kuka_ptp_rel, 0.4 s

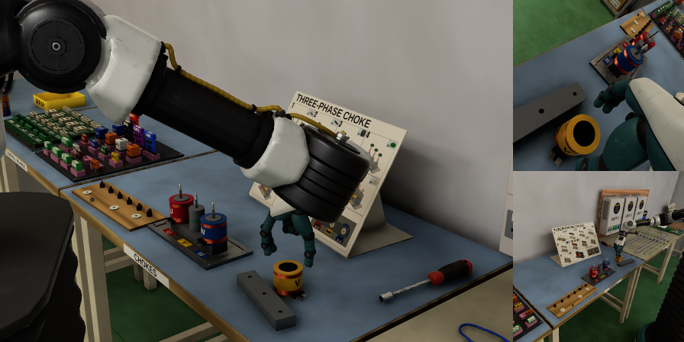R joints -6 59 84 92 -60 -62, 368 -491 76, 0 -1 -100, 70 71 -1, 70, tips 15 5 125, 24 90 125, 7 90 125, -10 40 66, -22 39 59. Torso joints 447. Base. Camera -737 -308 663, 93 -10 -35, -12 -99 -1

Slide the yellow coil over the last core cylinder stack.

PTP_REL {A1 2.26, A2 -4.33, A3 -4.30, A4 -2.20, A5 -1.17, A6 -3.77}
GRIP(70.2)
